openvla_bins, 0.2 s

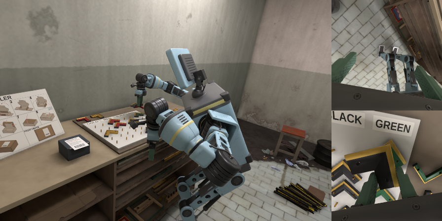R -207 -52 1550, -11 93 34, 32 -29 90, 35. L -59 161 852, -11 82 57, 2 -57 82, 110. Base. Camera 1486, 11 -94 -34

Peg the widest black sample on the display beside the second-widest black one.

115 140 108 131 101 118 0 128 128 128 128 128 128 255 128 128 128
